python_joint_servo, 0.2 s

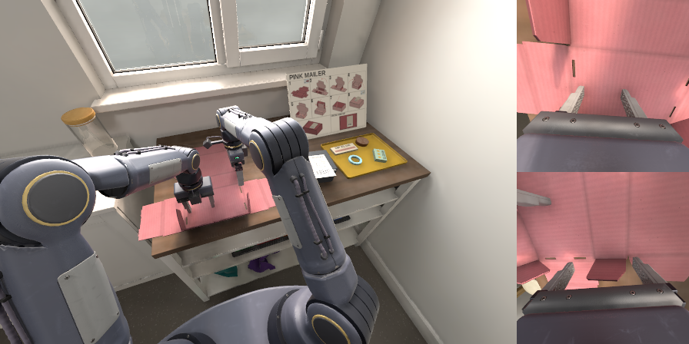R joints -27 55 -29 60 5 81 -81, 564 -108 796, -17 0 -99, 99 -2 -17, 110. L joints -32 41 -11 93 -14 56 30, 469 49 775, 0 0 -100, -3 -100 0, 69. Torso joints 343. Base. Head -18 47. Camera 48 -25 1356, 65 -21 -73, -31 -95 0
right.servo_j([-0.471, 0.967, -0.499, 1.053, 0.088, 1.410, -1.416])
right.gripper.move(0.110)
left.servo_j([-0.553, 0.708, -0.198, 1.620, -0.237, 0.972, 0.516])
left.gripper.move(0.069)
torso.move(0.343)
base.move(0.000, 0.000, 0.000)
head.move(-0.314, 0.819)

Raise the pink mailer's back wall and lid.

right.servo_j([-0.480, 0.954, -0.500, 1.076, 0.086, 1.401, -1.413])
left.servo_j([-0.550, 0.722, -0.200, 1.624, -0.240, 0.960, 0.515])
left.gripper.move(0.070)
head.move(-0.311, 0.819)
